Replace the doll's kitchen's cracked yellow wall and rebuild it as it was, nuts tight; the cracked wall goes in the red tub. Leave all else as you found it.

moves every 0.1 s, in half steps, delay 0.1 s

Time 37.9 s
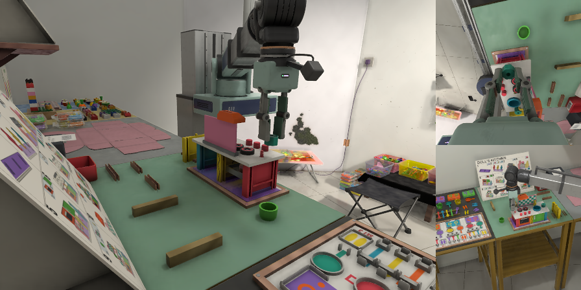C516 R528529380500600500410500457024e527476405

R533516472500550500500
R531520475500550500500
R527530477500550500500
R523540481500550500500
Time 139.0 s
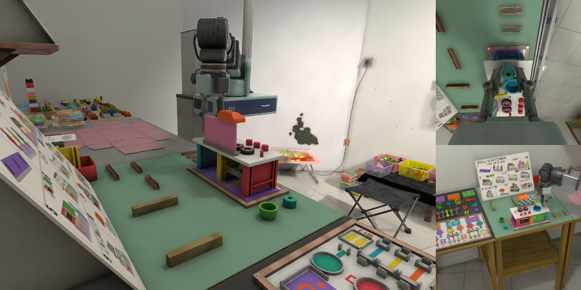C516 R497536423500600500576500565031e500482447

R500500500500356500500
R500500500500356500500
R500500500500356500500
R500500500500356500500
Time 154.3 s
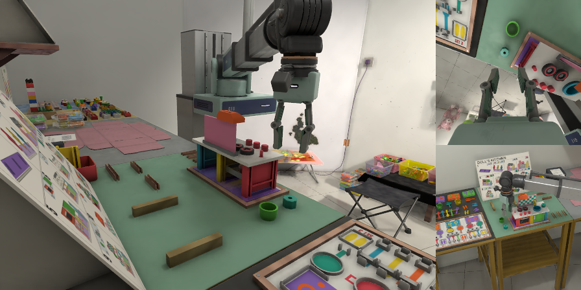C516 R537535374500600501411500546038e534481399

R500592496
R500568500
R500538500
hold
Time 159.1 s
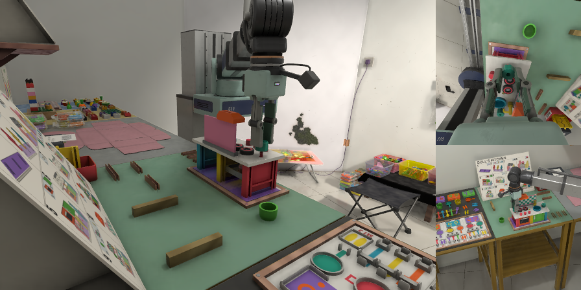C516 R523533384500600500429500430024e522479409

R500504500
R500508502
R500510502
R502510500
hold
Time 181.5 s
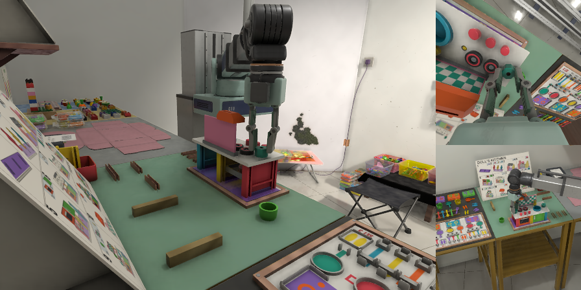C516 R524536384500600500589500455024e522482409

R500502500500632500500
R500502500500636500500
R500502500500636500500
R500502500500638500500
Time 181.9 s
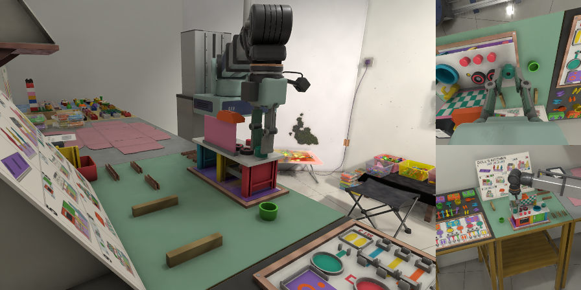C516 R523537384500600500545500411024e522482409

R500502500500636500500
R500502500500638500500
R500502500500636500500
R500502498500636500500
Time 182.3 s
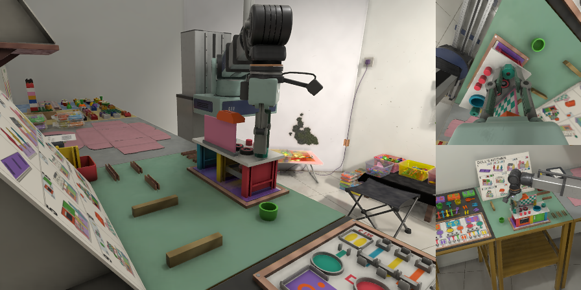C516 R523537384500600500459500409024e522482409

R500502498500636500500
R500502498500638500500
R500502498500638500500
R500502498500638500500
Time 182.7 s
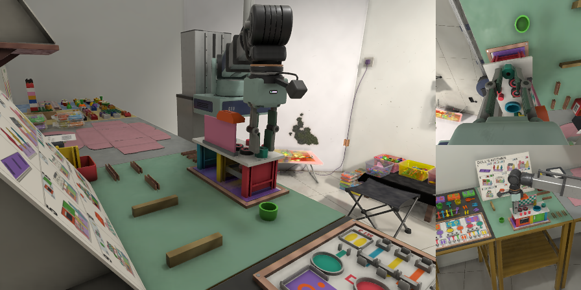C516 R524537384500600500406500465024e522482409

R500502498500636500500
R500502498500636500500
R500502498500636500500
R500502498500638500500
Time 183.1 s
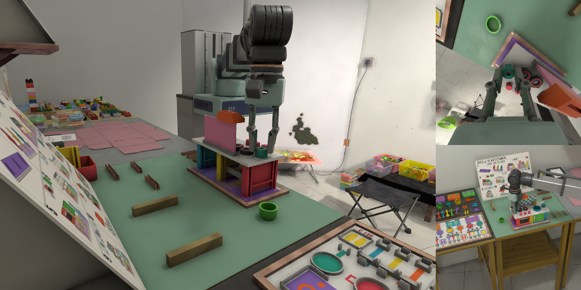C516 R524537384500600500409500542024e522482409

R498502500500638500500
R498502500500638500500
R498502500500632500500
R498502500500604500500
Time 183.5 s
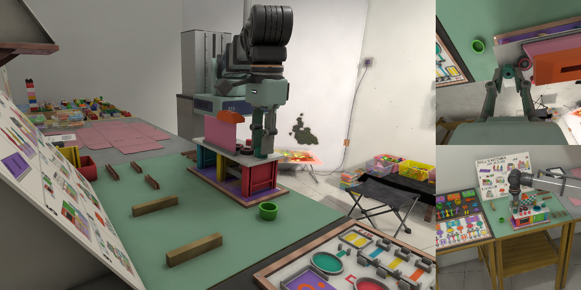C516 R524537384500600500467500594024e522482409

R500502500500570500500
R500502500500538500500
hold
hold
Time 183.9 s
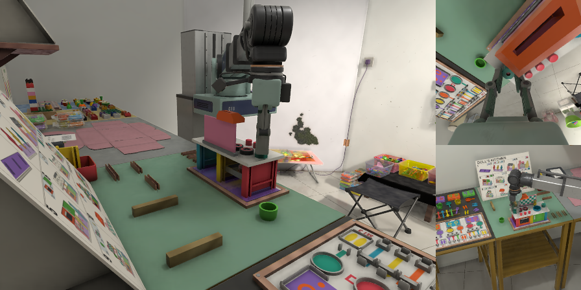C516 R524537384500600500514500599024e522482409

hold
hold
R498502500500502500510
hold
hold
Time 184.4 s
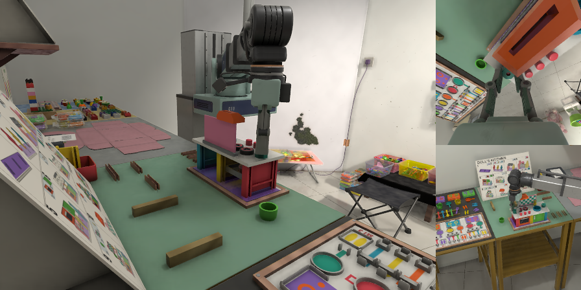C516 R524537384500600500517500599024e522482409

R500500500
hold
hold
R500484500
R500470494500500500511
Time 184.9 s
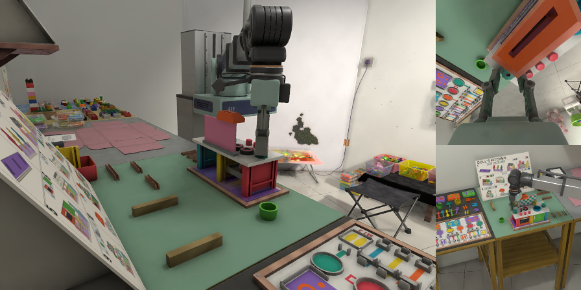C516 R523537384500600500518500598034e522482409

R503460472
R503462442
R506480412
R507502396500502500500
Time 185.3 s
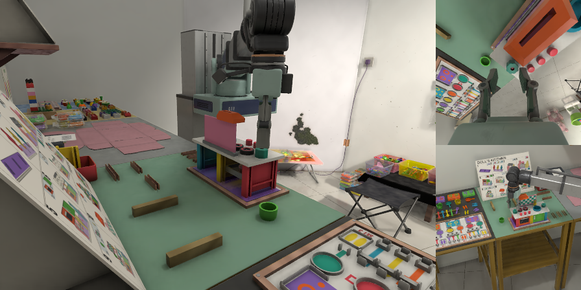C516 R524532382500600500518500598043e523478405

R508540404
R507572426
R504592458
R501598480
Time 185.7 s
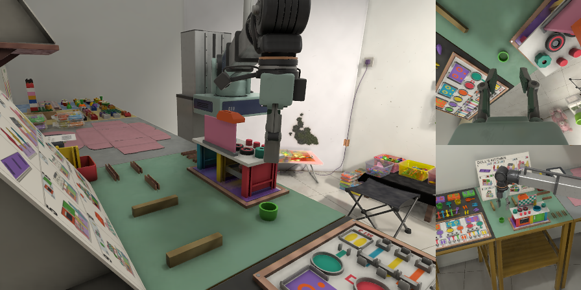C516 R525536364500600500518500598045e524481389

R500582494
R500562500
R500534502
R500516502
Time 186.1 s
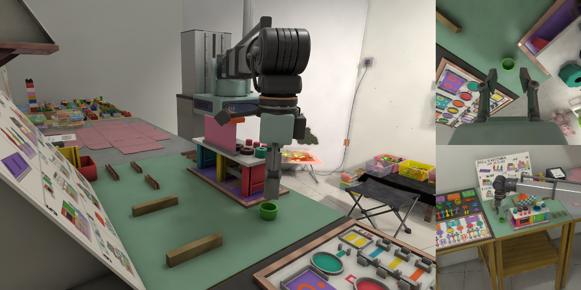C516 R525550362500600500518500598045e524494387

hold
hold
hold
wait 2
R500510498
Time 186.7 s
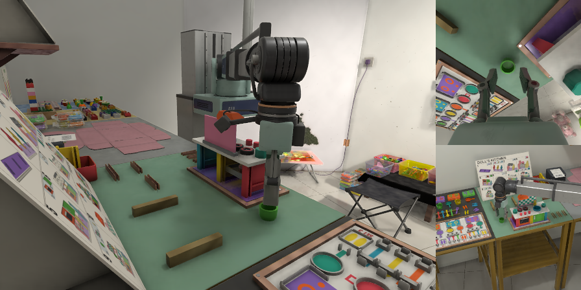C516 R525552362500600500518500598045e524496387

R500522498
R500534498
R500538498
R500536500
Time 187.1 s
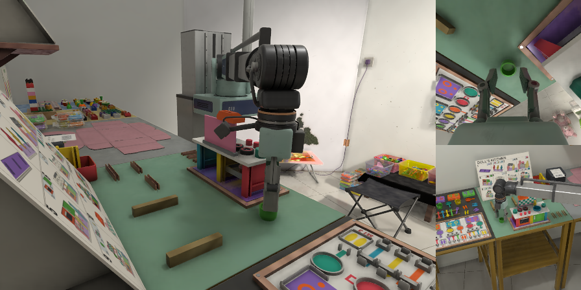C516 R525556362500600500518500598045e524498387

R500532500
R500520500
hold
hold
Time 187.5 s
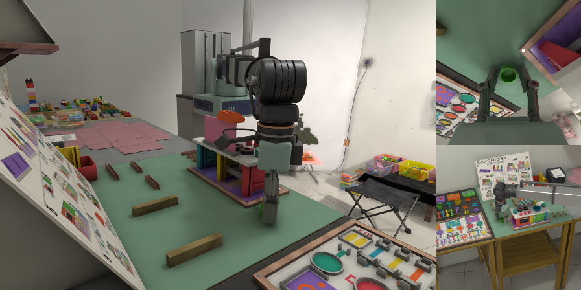C516 R525561362500600500518500598045e524503387

R500500500500500500485
hold
hold
hold
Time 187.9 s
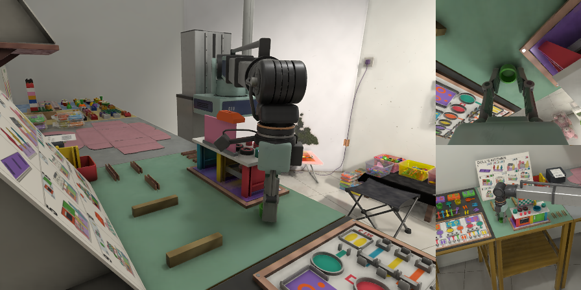C516 R525561362500600500518500598032e524503387

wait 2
R500482500
R500458502
R502422506
R507394512
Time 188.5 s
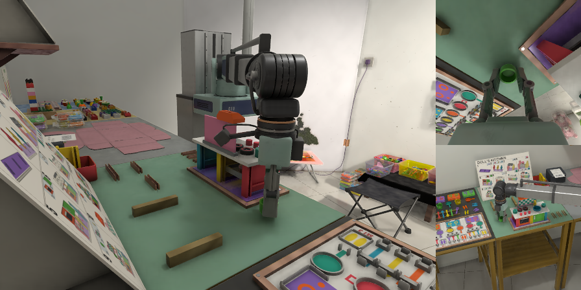C516 R525557362500600500518500598032e524501387

R515376525
R518374539
R509394558
R493420572
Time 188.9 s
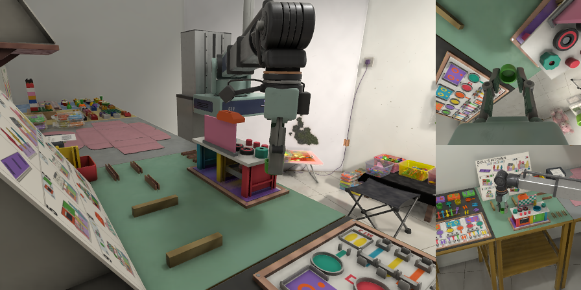C516 R527537366500600500518500598032e525484390

R474454585
R460480590
R452498588
R454508580
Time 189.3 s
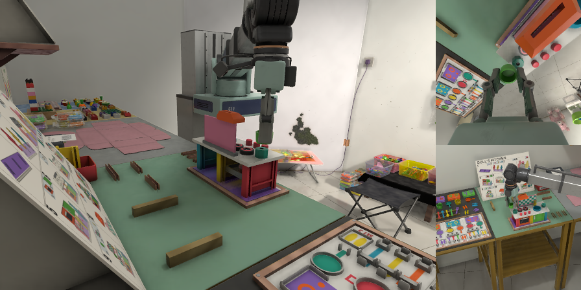C516 R524529378500600500518500598032e523475403

R465522558
R480534533
R491538512
R496532502500500500511
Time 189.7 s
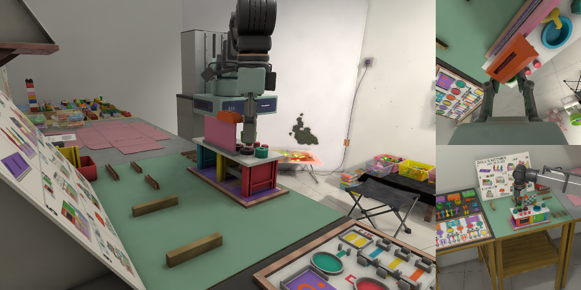C516 R517533389500600500518500598032e517478414

hold
R500508500
R500502500
hold
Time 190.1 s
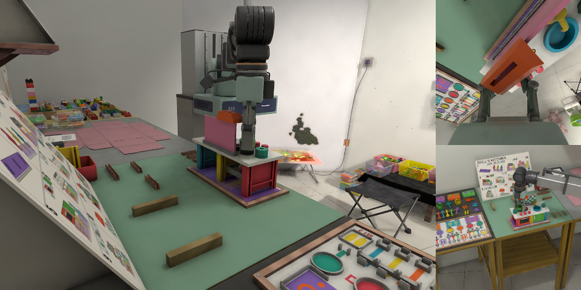C516 R517536390500600500518500598044e517482415

hold
R500484500
R504466502
R510444504
R520430507
